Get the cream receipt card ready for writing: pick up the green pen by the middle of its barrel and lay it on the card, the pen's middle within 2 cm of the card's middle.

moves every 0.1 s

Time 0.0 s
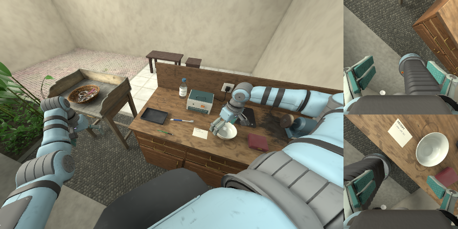C548 R565625338500600500590500544120e605551296 L391630326500600500590500544120e417580272

R500500500500500500495
R497503501501499502500
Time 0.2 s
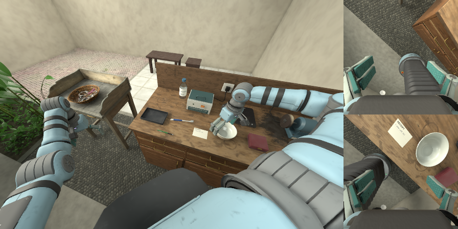C548 R565625338500600500590500544115e605551296 L391630326500600500590500544120e417580272

R491507503503497505489e501516497
R485512506505496508500e502516496
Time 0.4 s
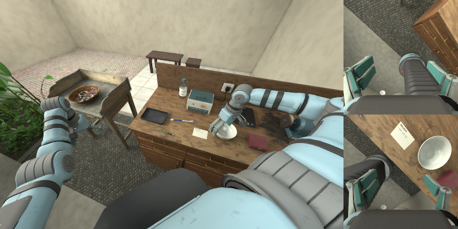C548 R562627339495600503589503546107e605554295 L391630326500600500590500544120e417580272

R480516509507494511490
R477519510508493513500
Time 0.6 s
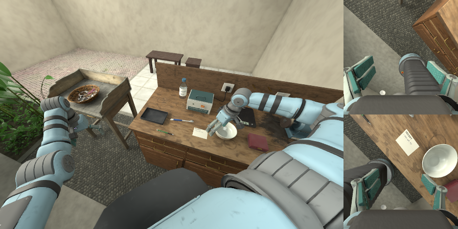C548 R558630341486599507586508551098e606558294 L391630326500600500590500544120e417580272

R475519511508493513490
R471519513509492512500
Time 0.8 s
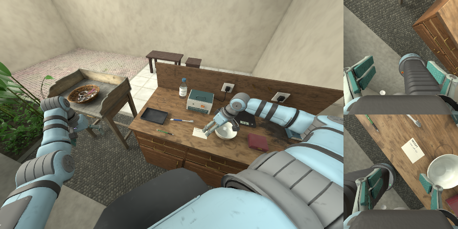C548 R553635343477596512582513556090e605568292 L391630326500600500590500544120e417580272

R466519515510490510491
R462519518509490507500
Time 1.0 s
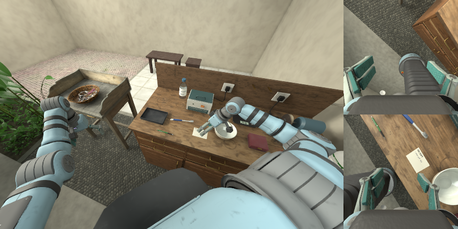C548 R545639347469594516576514563082e601582290 L391630326500600500590500544120e417580272

R460517519507490503491
R459516520506490500500
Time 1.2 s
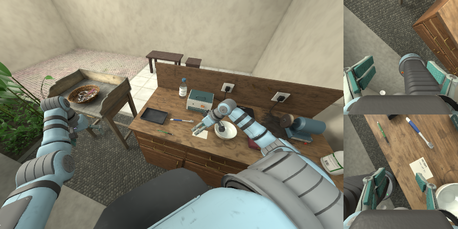C548 R539642350467593517572514568075e591596290 L391630326500600500590500544120e417580272

R457515521504490498491
R457514519502491495500
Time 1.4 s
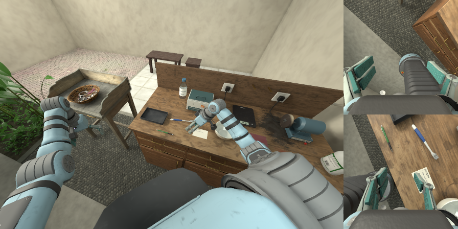C548 R528646355467593516565510575066e577606293 L391630326500600500590500544120e417580272

R457514518502491494491
R458514517502491493500
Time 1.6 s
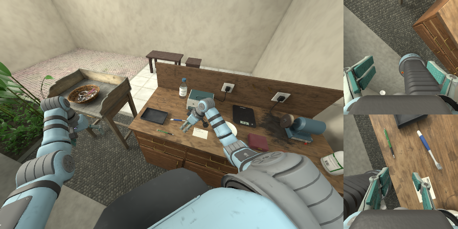C548 R521649358469594515562508578058e563611297 L391630326500600500590500544120e417580272

R457516516501490491491
R459519514501491490500
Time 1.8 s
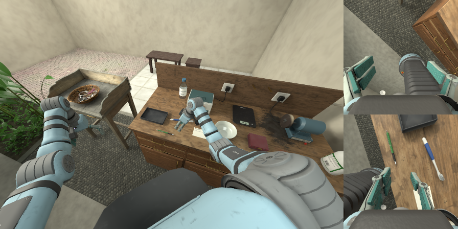C548 R509653363475596512554504584049e548612300 L391630326500600500590500544120e417580272

R460522512501491490494
R462525509502491490500
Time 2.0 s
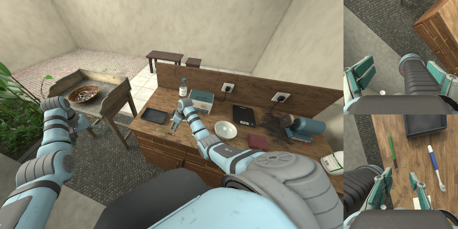C548 R503657365480597511550501586043e536610303 L391630326500600500590500544120e417580272

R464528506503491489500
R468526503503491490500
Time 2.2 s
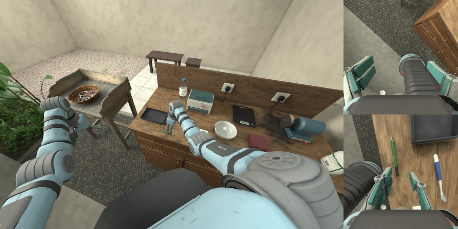C548 R494665366488599510542495590044e526606305 L391630326500600500590500544120e417580272

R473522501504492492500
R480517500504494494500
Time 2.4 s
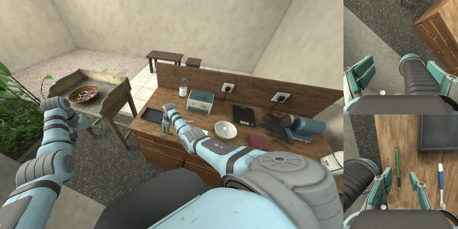C548 R488670366493599512537491593044e519602306 L391630326500600500590500544120e417580272

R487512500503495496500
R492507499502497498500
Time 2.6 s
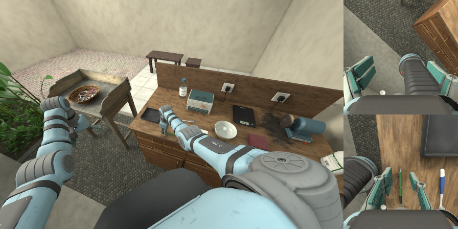C548 R486672367496599513533489594044e516599307 L391630326500600500590500544120e417580272

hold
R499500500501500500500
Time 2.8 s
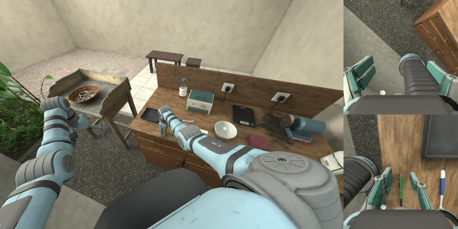C548 R485672366496599514533488594044e515599307 L391630326500600500590500544120e417580272

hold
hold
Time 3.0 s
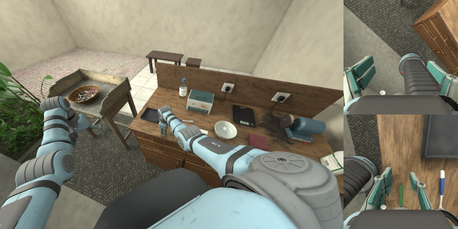C548 R485672366496599514533488594044e515599307 L391630326500600500590500544120e417580272

R502499500
R510495497498500499500
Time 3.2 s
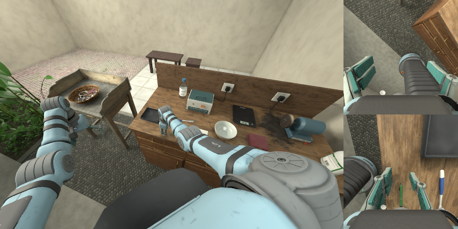C548 R486672366496599514533488594044e515599307 L391630326500600500590500544120e417580272

R520492494495500498500
R530495492492500498500
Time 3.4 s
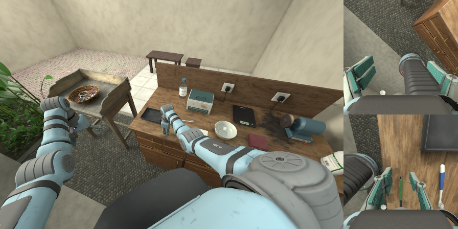C548 R491670365497599510533492594044e518601306 L391630326500600500590500544120e417580272

R536501491491500498500
R529507493493501498500
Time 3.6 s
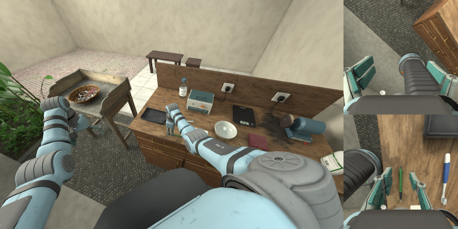C548 R498671363499600504533497594044e522603306 L391630326500600500590500544120e417580272

R518509495495501498500
R508506497497500499500
